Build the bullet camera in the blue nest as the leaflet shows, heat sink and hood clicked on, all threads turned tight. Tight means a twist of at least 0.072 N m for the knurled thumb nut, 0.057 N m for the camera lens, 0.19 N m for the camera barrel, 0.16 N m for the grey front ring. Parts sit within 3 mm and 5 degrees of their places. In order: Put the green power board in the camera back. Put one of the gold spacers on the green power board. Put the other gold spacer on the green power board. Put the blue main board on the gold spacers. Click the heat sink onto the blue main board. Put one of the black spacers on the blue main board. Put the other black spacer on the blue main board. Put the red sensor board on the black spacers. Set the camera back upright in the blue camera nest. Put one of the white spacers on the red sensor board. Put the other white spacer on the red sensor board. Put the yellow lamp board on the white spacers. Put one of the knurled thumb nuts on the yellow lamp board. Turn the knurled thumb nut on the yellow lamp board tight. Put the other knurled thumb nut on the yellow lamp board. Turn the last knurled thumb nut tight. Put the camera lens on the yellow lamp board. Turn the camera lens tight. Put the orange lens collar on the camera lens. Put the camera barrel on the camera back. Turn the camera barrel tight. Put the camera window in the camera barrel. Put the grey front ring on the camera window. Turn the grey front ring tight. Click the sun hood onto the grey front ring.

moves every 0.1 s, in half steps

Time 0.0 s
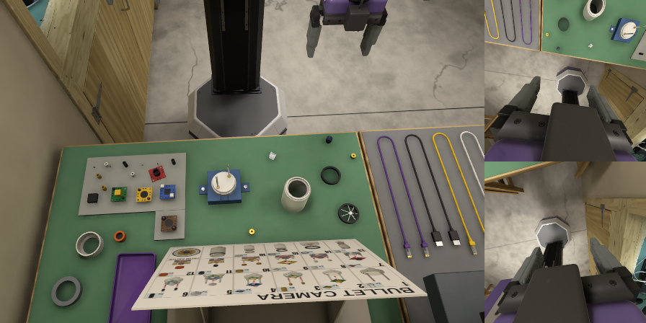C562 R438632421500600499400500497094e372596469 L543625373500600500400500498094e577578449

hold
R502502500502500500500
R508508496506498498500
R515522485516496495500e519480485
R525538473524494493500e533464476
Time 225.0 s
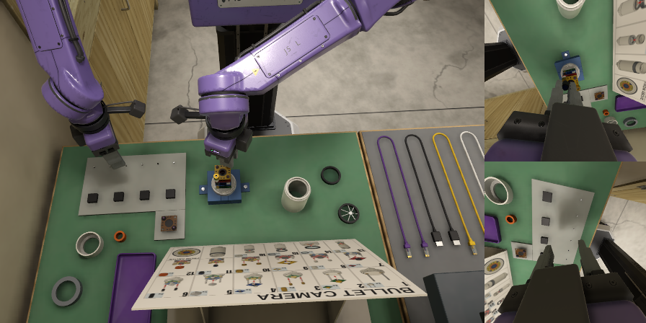C562 R427671343500600500460500591050e418556402 L490665336501600501460501409013e558586376

L477512485498470502500
hold
hold
hold
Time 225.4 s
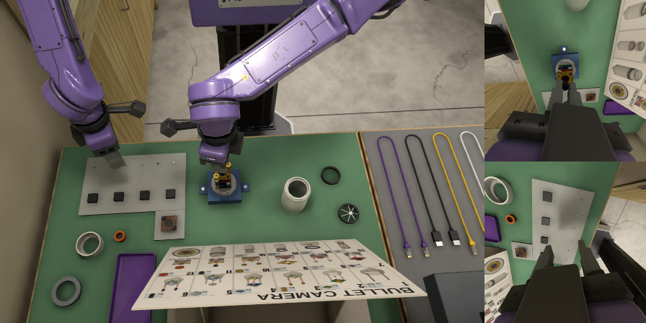C562 R427671343500600500460500591050e418556402 L486667334499600500477500403013e554587377

hold
L502510500
L502518500500500498500
L502522500
L500518500
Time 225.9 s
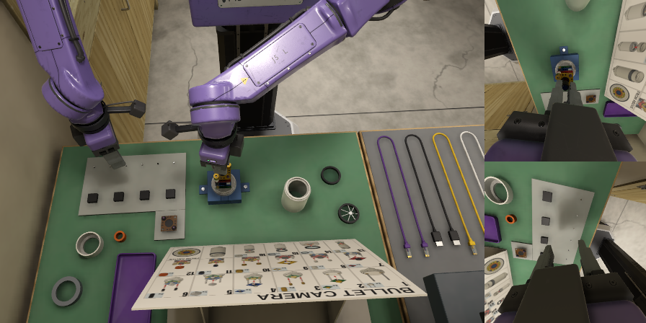C562 R427671343500600500460500591050e418556402 L486669333500600500477500403013e553588376

L500516500
L500514500
L500512500
hold
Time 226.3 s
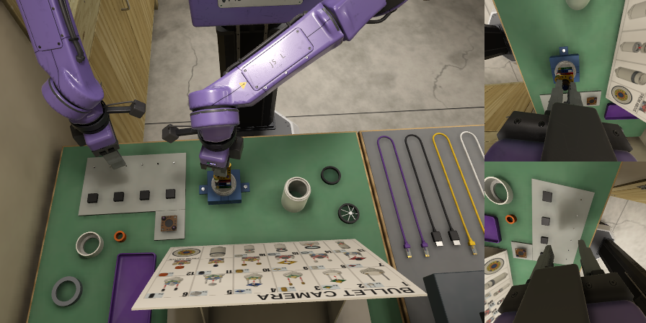C562 R427671343500600500460500591050e418556402 L486671333500600500477500403013e553589376

hold
L500502500
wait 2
L500502500500548500500
L500502500500596500500e519526487
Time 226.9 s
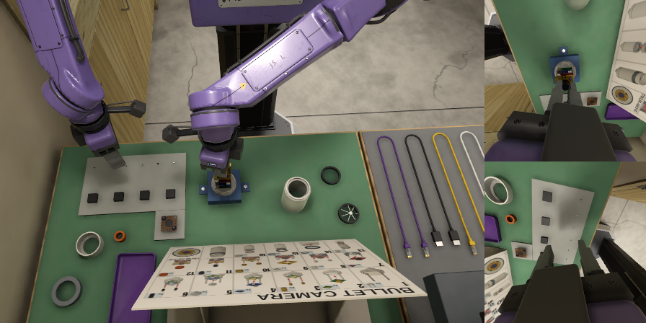C562 R427671343500600500460500591050e418556402 L486672333500600500473500404014e553590376

L500502500500634500500
L500502500502648500500e527546483
L500502500502654500500
L500502500502656500500e519548485
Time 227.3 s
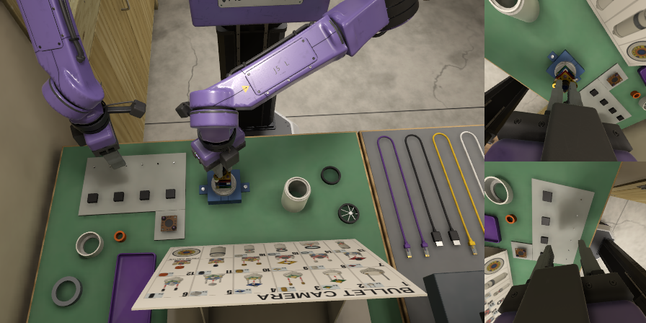C562 R427671343500600500460500591050e418556402 L486672333501600500414501449014e556596373

L500502500502656500500
L500502500500654502500e517546487
L500502500500654502500
L502502500500654502500e511544489
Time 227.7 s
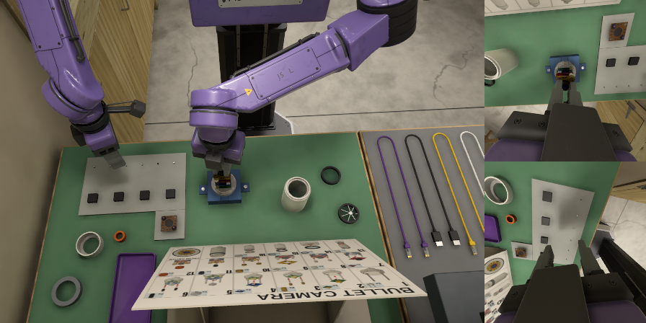C562 R427671343500600500460500591050e418556402 L486672334500600500405500532014e559602372

L500502500500656500500
L500502500500654500500e508546494
L500502500500654500500
L500502500502654500500e506546498
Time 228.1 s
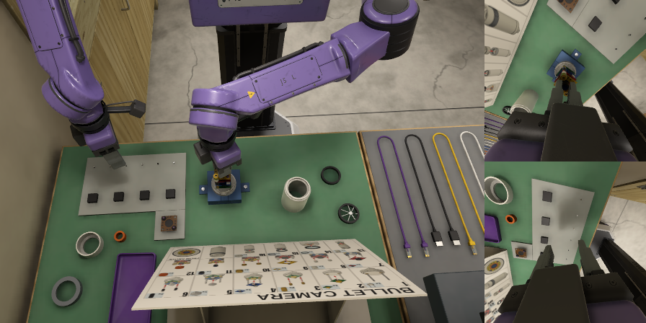C562 R427671343500600500460500591050e418556402 L486672334500600500453500588014e561609371

L500502500502654500500
L500502500500654500500e498542498
L500502500500654500500
L500502500500654500500e500544502
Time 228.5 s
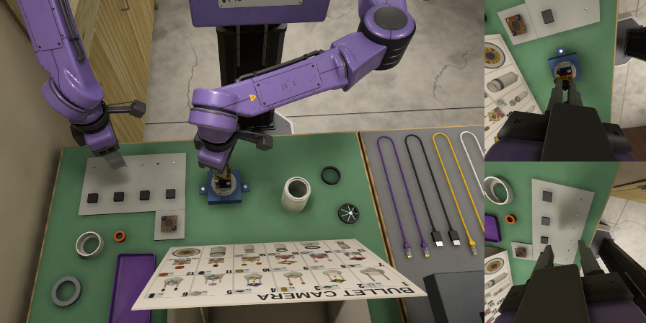C562 R427671343500600500460500591050e418557402 L486672333501600500546500589014e561615370

L500502500500654500500
L500502500502654500500e496540504
L500502500502654500500
L500502500502654500500e494538506
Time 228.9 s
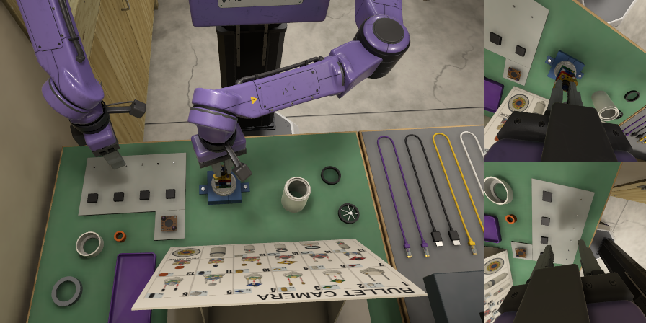C562 R427671343500600500460500591050e418556402 L486672333500600500594500533014e561621371

L500502500500654500500
L500502500500654500500e492536506
L500502500500654500500
L500502500500654500500e492536508
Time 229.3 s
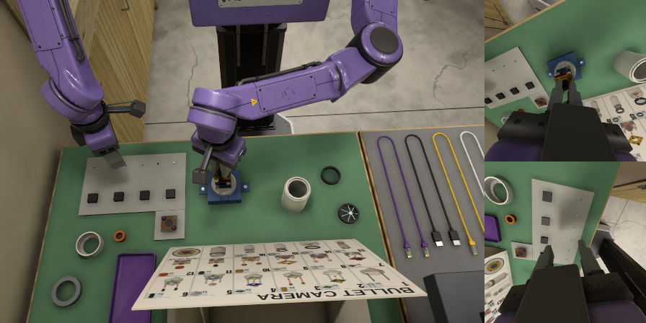C562 R427671343500600500460500591050e418556402 L486672333501600500581500442014e560626372

L500502500500654500500
L500502500500646500500e490532509
L500502500502606500500
L500502500502560500500
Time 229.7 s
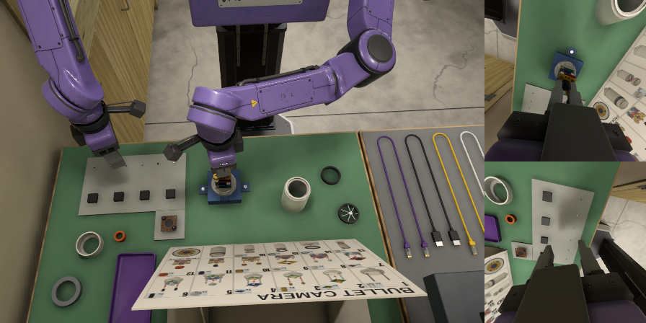C562 R427671343500600500460500591050e418556402 L486672333500600500515500401014e559630373

hold
hold
hold
hold
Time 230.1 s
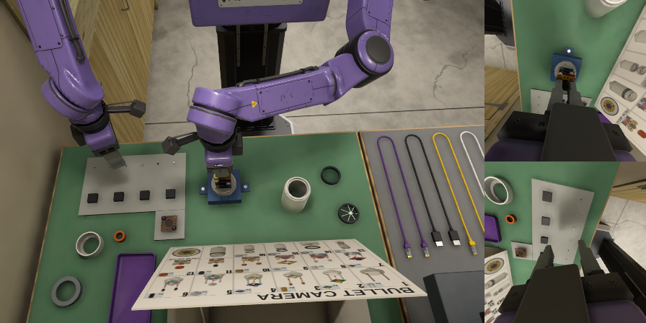C562 R427671343500600500460500591050e418556402 L486672333500600500505500400014e558631373

L500500500500450500510e502494498
L502500500500402500509
L502500500500360500500e510474491
L502498500500346500500
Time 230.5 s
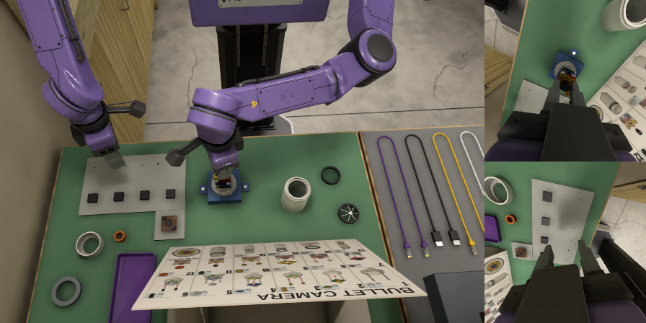C562 R427671343500600500460500591050e418556402 L486672333500600500534500406023e559629373

L500498500498342500500e510470493
L500498500498342500500
L500500502500342500500e504472494
L500500500500342500500
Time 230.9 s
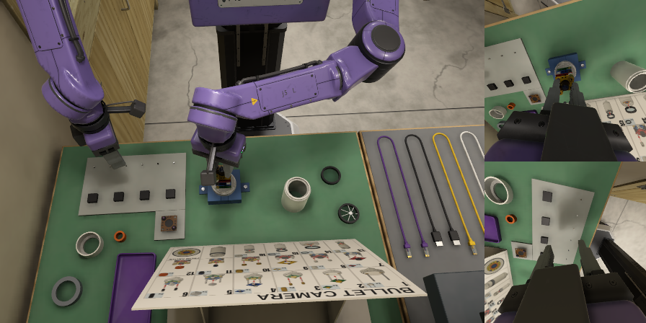C562 R427671343500600500460500591050e418556402 L486672333500600500597500476023e561623371

L500500500500342500500e502472496
L500498500500342500500
L500498500500342500500e504464498
L502500500500342500500e504466498
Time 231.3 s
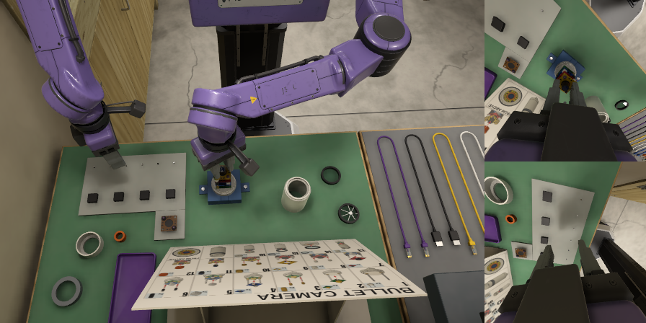C562 R427671343500600500460500591050e418556402 L486672333500600500580500560023e561618371

L502500500500342500500
L502500500500342500500e498466500
L500498500500342500500
L500500502500342500500e494464500
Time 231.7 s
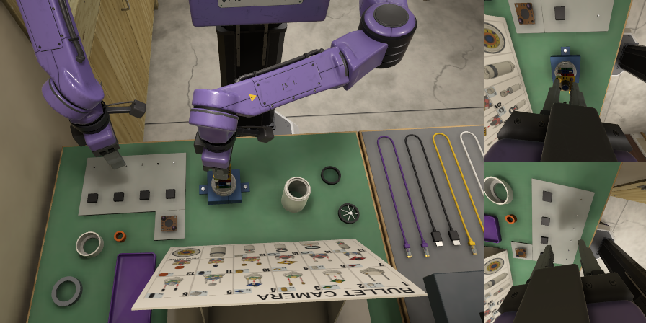C562 R427671343500600500460500591050e418556402 L486672333500600500505500600023e561612370

L500500500500342500500
L500500500500342500500e494460504
L500498500500342500500
L500498500500342500500e490460507
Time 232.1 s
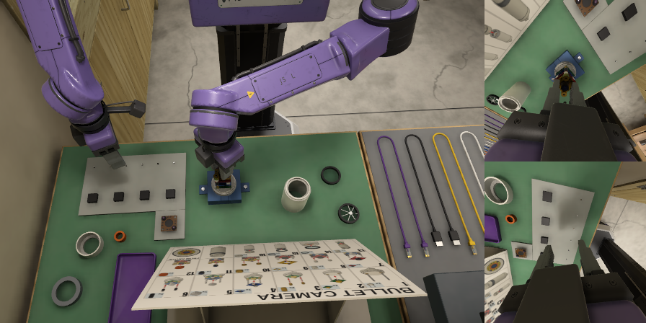C562 R427671343500600500460500591050e418556402 L486672333500600500426500568023e560605371

L500498500500342500500
L500500500500342500500e486462509
L500500500500342500500
L502500500500358500488e484466509
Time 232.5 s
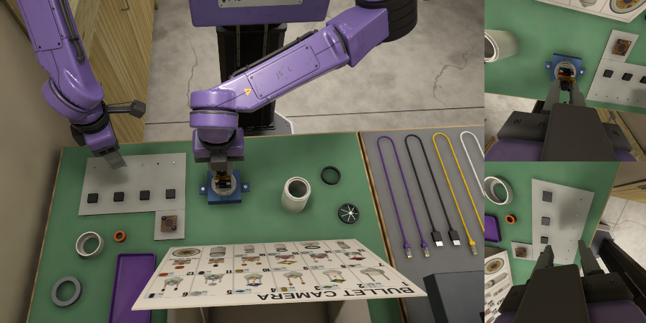C562 R427671343500600500460500591050e418556402 L486672333500600500401500486023e558598372

L502500500500438500500
L500500500500534500500e508516496
L500500500500610500500
L500500500500644500496e515542489
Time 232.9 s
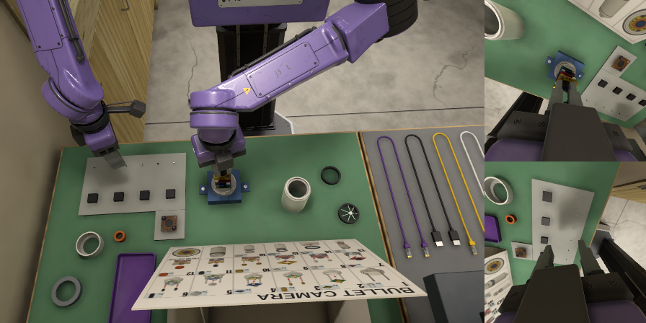C562 R427671343500600500460500591050e418556402 L486672333500600500402500479013e558598372

L500500500500656500500
L500500500500658500500e514546491
L500500500500658500500
L500500500500658500500e510548493
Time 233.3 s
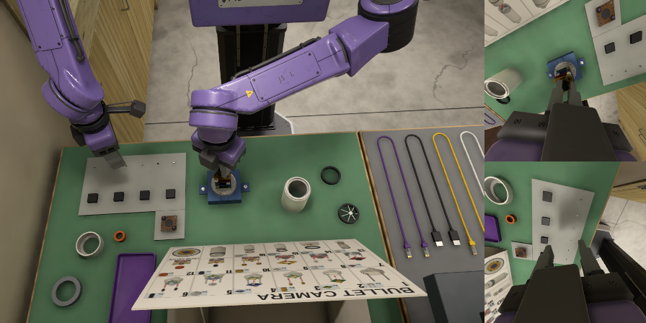C562 R427671343500600500460500591050e418556402 L486672333500600500421500561013e560605371

L500500500500658500500
L502500500500658500500e506542496
L502500500502658500500
L502500500502658500500e502540500
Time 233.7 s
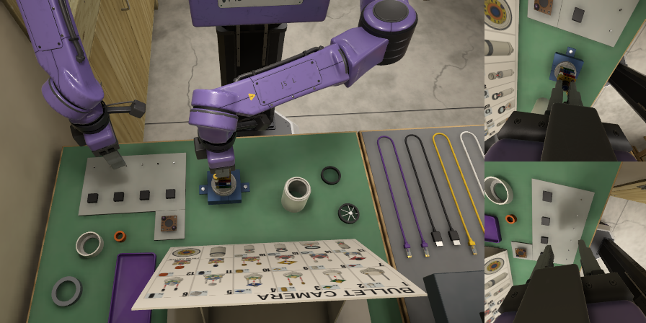C562 R427671343500600500460500591050e418556402 L486672333500600500496500600013e561611370

L500500500500658500500
L500500500500658500500e500542502
L500500500500658500500
L500500502500658500500e500540504
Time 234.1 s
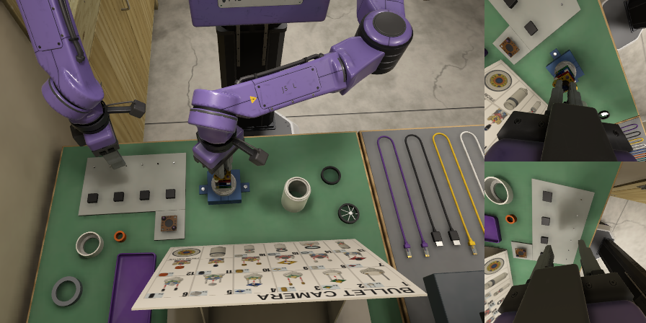C562 R427671343500600500460500591050e418556402 L486672333500600500575499566013e561618371

L500500502500658500500
L500500502500658500500e496536504
L500500500500658500500e496536506
L500500500500658500500
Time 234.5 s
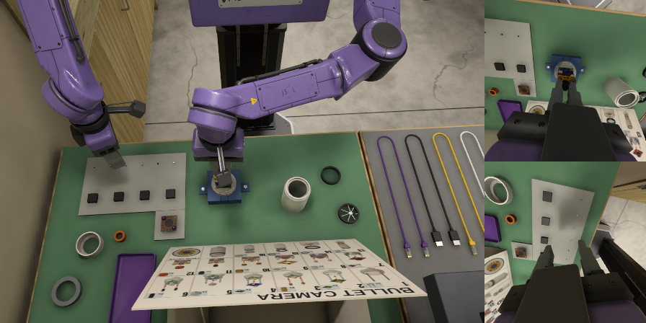C562 R427671343500600500460500591050e418556402 L486672333500600500599500485013e561623371

L500500500502658500500e492534508
L500500500502658500500
L500500500502658500500e491536511
L500500500500650500500
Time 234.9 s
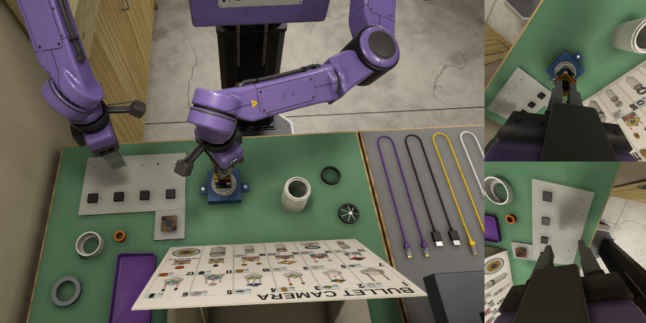C562 R427671343500600500460500591050e418556402 L486672333501600500551500414013e559628372

L500500500500610500500
L500500500500562500500
hold
hold
